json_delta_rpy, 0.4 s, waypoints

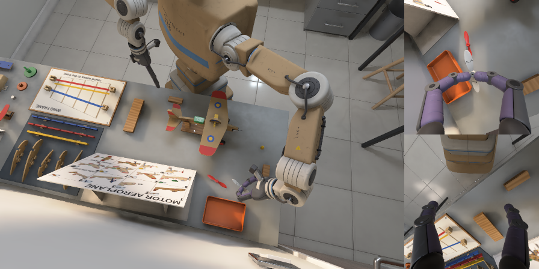R 283 27 102, 0 0 -100, 0 100 0, 126, tips 0 -74 146, 0 74 147. L 276 628 84, 29 -38 -88, -95 -16 -25, 5, tips 0 13 129, 0 -9 130. Base. Camera 445 617 880, -21 -28 -94, -80 61 0

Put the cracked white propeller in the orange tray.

{"right": {"position": {"x": -0.2, "y": 0.1, "z": 0.0}}, "left": {"position": {"x": 84.8, "y": 22.9, "z": -9.9}, "rotation": {"roll": 21.6, "pitch": 11.0, "yaw": -9.1}, "grip": 0.00, "thumb": {"thumb_x": 0.0, "thumb_y": -4.2, "thumb_z": -2.5}, "index": {"index_x": 0.0, "index_y": 6.5, "index_z": -3.7}}, "base": {"forward": 0.1, "left": -0.1, "turn_left": 0.0}}
